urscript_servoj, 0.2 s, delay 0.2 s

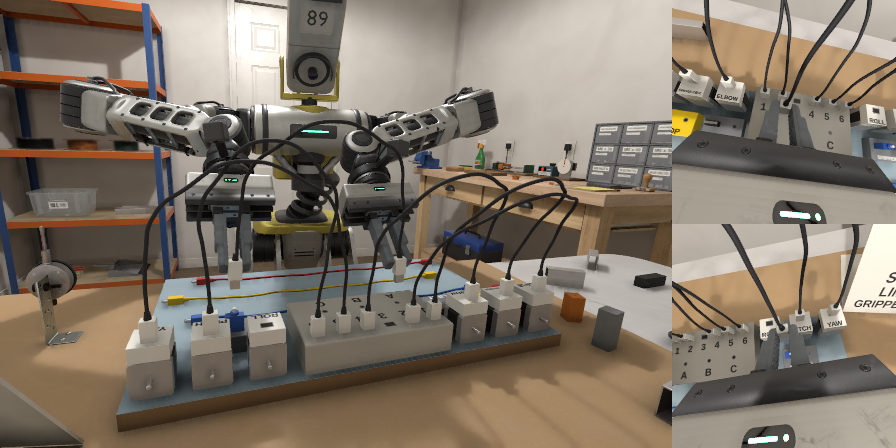R joints 96 47 -104 107 -134 58 69, 581 -183 144, 74 5 -67, 11 -99 4, 15. L joints 99 17 -109 97 -133 73 95, 567 34 132, 74 5 -67, 4 -100 -4, 15. Torso joints 313. Base. Camera 1002 -168 285, -94 25 -22, 25 97 3
servoj([1.6830, 0.8255, -1.8065, 1.8712, -2.3378, 1.0148, 1.2116]) # right
rq_move(221) # right
servoj([1.7327, 0.2893, -1.9016, 1.7015, -2.3281, 1.2757, 1.6608]) # left
rq_move(221) # left
set_torso([0.313])
set_base([0.000, 0.000, 0.0000])

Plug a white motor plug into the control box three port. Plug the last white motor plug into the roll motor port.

servoj([1.5980, 0.6760, -1.7831, 1.7141, -2.4354, 0.9886, 1.3192]) # right
rq_move(255) # right
servoj([1.6419, 0.1622, -1.9064, 1.4673, -2.3939, 1.2036, 1.6803]) # left
rq_move(255) # left
set_torso([0.314])
